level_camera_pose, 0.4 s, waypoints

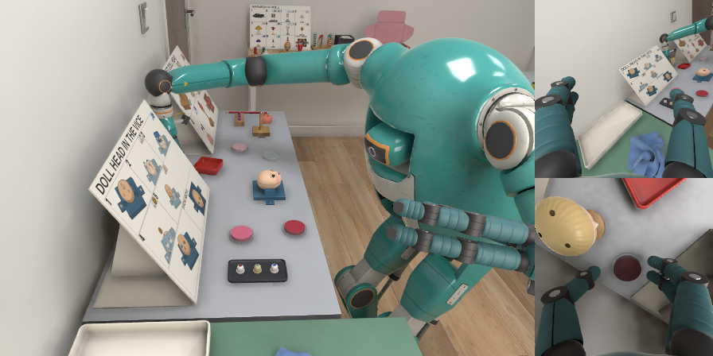R -274 544 1018, -1 100 1, 72 1 -70, 65, tips 0 -42 146, 12 40 147, -12 41 147. L 165 228 329, -84 7 54, 51 41 75, 126, tips 0 75 145, 12 -74 147, -12 -74 147. Base. Camera 1346, 2 50 87, 100 -3 0
R432636504499600501572501430065t500500500i500500500m500500500 L541557332416507554551541575126t500500500i500500500m500500500 B500500500

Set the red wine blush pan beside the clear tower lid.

R430641501499600500566501425066t500499500
